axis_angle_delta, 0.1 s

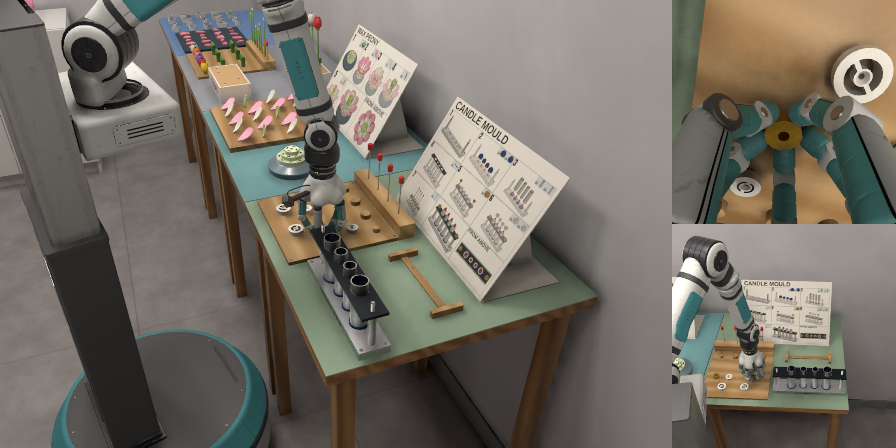R 409 -256 17, 0 0 -100, 72 69 0, 23, tips 0 -20 148, 19 -6 148, 12 16 148, -11 15 148, -20 -6 148. Camera -177 -1219 799, 45 69 -56, 84 -54 0

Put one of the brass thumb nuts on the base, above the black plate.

position: 0.0 0.0 -0.1; gripper: 0.7; thumb: 0.0 0.6 -0.5; index: -1.0 0.3 -0.6; middle: -0.7 -0.9 -0.6; ring: 0.6 -1.0 -0.7; little: 1.2 0.4 -0.6
